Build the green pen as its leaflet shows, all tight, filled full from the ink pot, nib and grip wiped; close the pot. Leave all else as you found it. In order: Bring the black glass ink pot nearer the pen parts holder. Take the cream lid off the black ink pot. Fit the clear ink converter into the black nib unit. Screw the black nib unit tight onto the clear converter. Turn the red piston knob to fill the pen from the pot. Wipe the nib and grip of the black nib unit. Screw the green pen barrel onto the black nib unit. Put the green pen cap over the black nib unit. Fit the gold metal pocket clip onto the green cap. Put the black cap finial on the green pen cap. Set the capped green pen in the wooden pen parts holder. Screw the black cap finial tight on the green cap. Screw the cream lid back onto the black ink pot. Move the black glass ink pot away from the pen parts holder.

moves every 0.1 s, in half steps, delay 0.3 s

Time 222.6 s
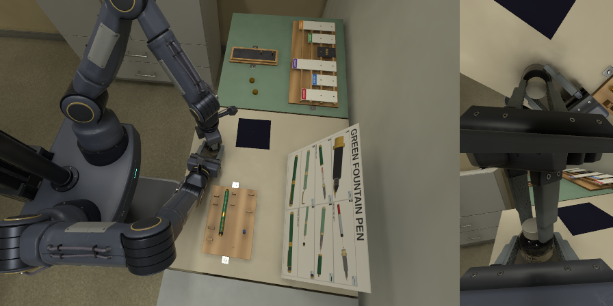C566 R472716359526531591596500472061e450633262 L471710357500600500528499404035e434594395

hold
hold
hold
R496498499500494500517 L496500501502510500514
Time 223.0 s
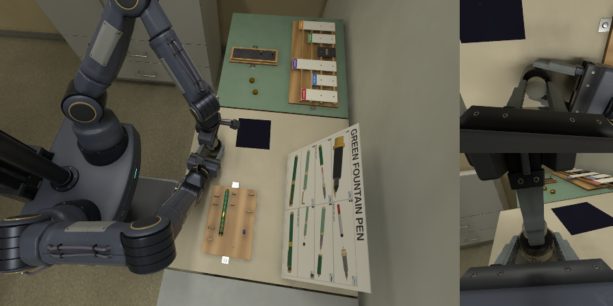C566 R472716359529531590595500469061e450633263 L471710357501600499473499404036e434597399

hold
hold
hold
hold
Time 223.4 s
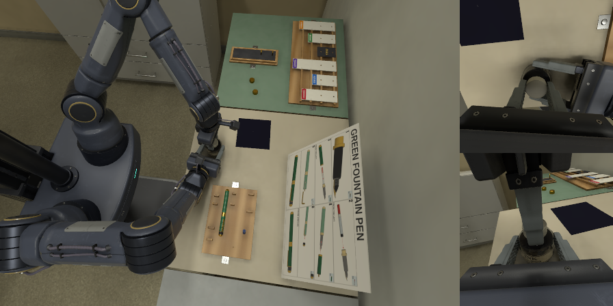C566 R472716359530531590595500469061e450633263 L471710357501600499471500404036e434597399

hold
R493494488 L498498500500478500500
R487488466 L498498500500436500500
R481478440 L499498498500406500500
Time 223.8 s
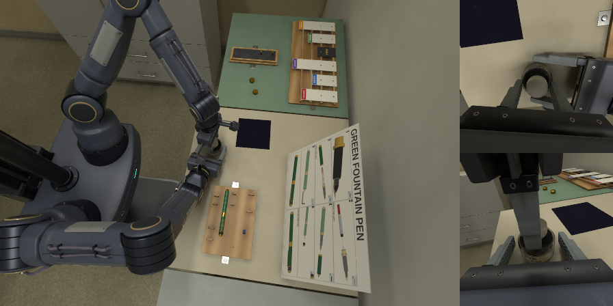C566 R472716359528531591596500471078e450633263 L471711357500600500468500405050e434597399

R474470418 L499498498500394500500
R470460409500498500512 L498498500500392498500
R470452409 L498498500500394498500
R471442411 L498498500500392500500
